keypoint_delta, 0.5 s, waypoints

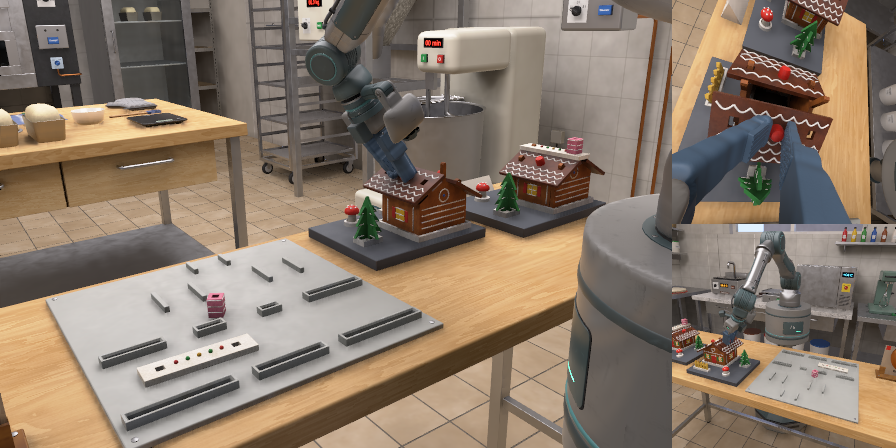R 121 275 1080, 51 85 11, 47 -17 -87, 16. Base. Camera 1236, -1 33 95, 100 3 0

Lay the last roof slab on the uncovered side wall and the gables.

R504506498499500500494504510 B500500500
